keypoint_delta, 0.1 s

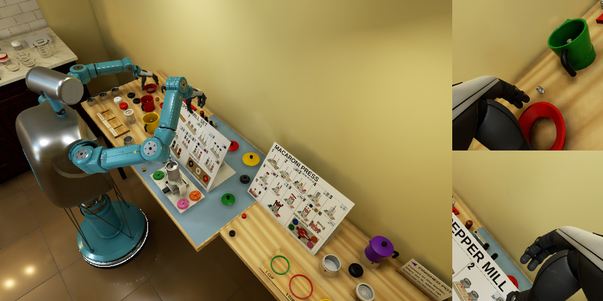R -148 875 1054, 0 100 0, 65 0 76, 44, tips 15 17 124, 24 76 125, 6 76 125. L -529 1159 1634, 0 100 0, -76 0 -65, 95, tips 15 6 124, 24 -103 125, 7 -104 126. Base. Camera 1199, 0 75 67, 100 0 0

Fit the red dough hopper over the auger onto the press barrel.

R500500500497500496503500503t500501500i500500500m500500500 L500509500506500505494500495t500496501i500505500m500504500 B500500500
